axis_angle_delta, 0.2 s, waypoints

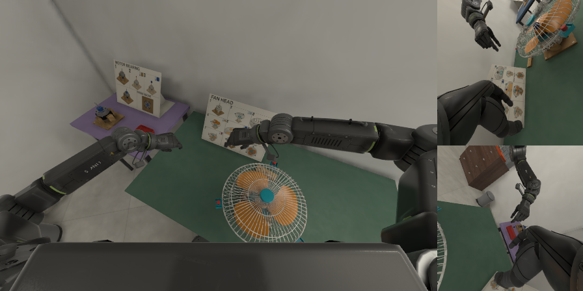R 456 -60 320, 32 13 -94, 4 99 15, 33, tips 13 8 104, 13 70 105, 5 36 62, -8 33 55, -18 33 50. L 477 188 272, 34 -2 -94, -24 96 -11, 18, tips 12 -18 104, 13 -60 105, 5 -37 62, -8 -34 55, -18 -33 50. Base. Head 0 54. Camera 126 0 789, 58 0 -81, 0 -100 0

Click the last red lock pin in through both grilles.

right position: 2.3 -0.9 1.2; rotation: 0.30 0.01 -0.95 11.5; gripper: 3.3; thumb: 0.0 0.0 0.0; index: 0.0 0.1 0.0; middle: 0.0 0.0 0.0; ring: 0.0 0.0 0.0; little: 0.0 0.0 -0.1
left position: 0.0 0.0 0.0; gripper: 1.8; thumb: 0.0 0.0 0.0; index: 0.0 0.0 0.0; middle: 0.0 0.0 -0.1; ring: 0.0 0.0 0.0; little: 0.0 0.0 0.0
base: 0.0 0.0 0.0
head: 0.2 0.1
